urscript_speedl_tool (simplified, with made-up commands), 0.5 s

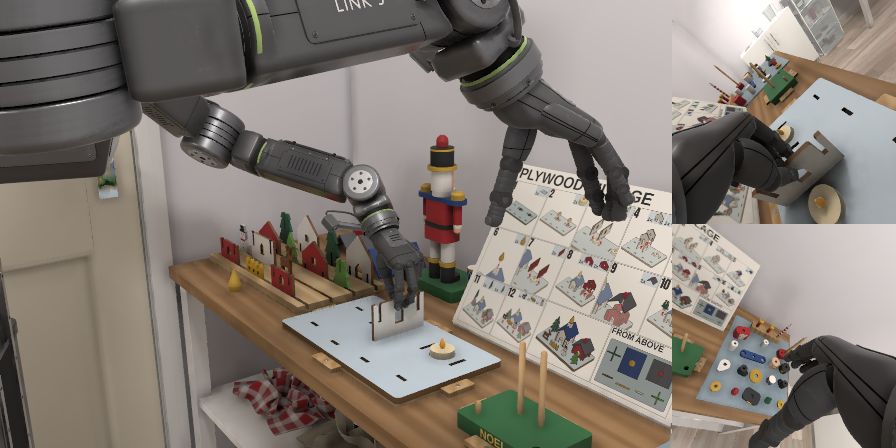R 176 163 602, 0 100 0, 98 0 21, 81, tips 13 -10 103, 18 89 104, 3 90 105, -11 90 102, -24 88 86. L 85 449 1121, 5 100 -7, -50 8 86, 3, tips 12 -31 105, 19 -47 106, 2 -46 106, -9 -36 47, -18 -35 43. Base. Camera 1280, -1 27 96, 100 4 0

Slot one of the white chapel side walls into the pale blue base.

right: speedl(in_tool([0.000, 0.000, 0.000, 0.00, 0.00, 0.00]), a=5)
right: rq_move(0)
right: set_thumb([0.000, 0.000, 0.000])
right: set_index([0.000, 0.000, 0.000])
right: set_middle([0.000, 0.000, 0.000])
right: set_ring([0.000, 0.000, 0.000])
right: set_little([0.000, 0.000, 0.000])
left: speedl(in_tool([0.000, -0.003, -0.054, 0.00, 0.00, 0.00]), a=5)
left: rq_move(190)
left: set_thumb([0.001, 0.019, 0.000])
left: set_index([0.000, -0.016, 0.001])
left: set_middle([0.001, -0.019, 0.001])
left: set_ring([0.001, 0.001, 0.005])
left: set_little([-0.001, 0.002, 0.006])
set_base([0.000, 0.000, 0.000])
